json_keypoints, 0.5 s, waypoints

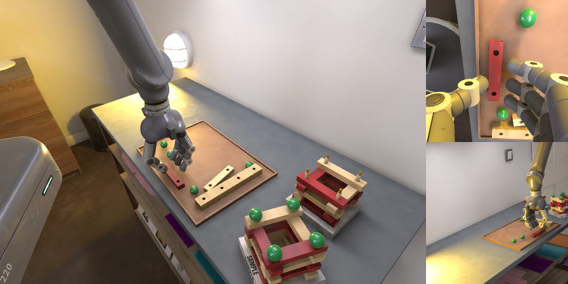R 322 358 64, 0 0 -100, 91 41 0, 25, tips 0 -25 176, 30 23 178, 0 23 178, -30 23 179. Base. Camera 366 -195 531, 12 79 -60, 98 -20 -6
{"arm": {"points": [321.6, 358.4, 184.0, 301.3, 348.7, 64.0, 342.0, 367.1, 64.0], "thumb": [0.0, -24.9, 176.2], "index": [30.3, 22.7, 178.4], "middle": [0.0, 23.1, 178.0], "ring": [-30.3, 22.8, 178.5]}, "base": [0.0, 0.0, 0.000]}

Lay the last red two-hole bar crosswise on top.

{"arm": {"points": [321.2, 357.9, 150.3, 300.9, 348.3, 30.3, 341.5, 366.7, 30.3], "thumb": [0.0, -24.5, 176.1], "index": [30.3, 22.7, 178.6], "middle": [0.0, 22.5, 177.9], "ring": [-30.3, 22.2, 178.2]}, "base": [0.4, 0.0, 0.000]}
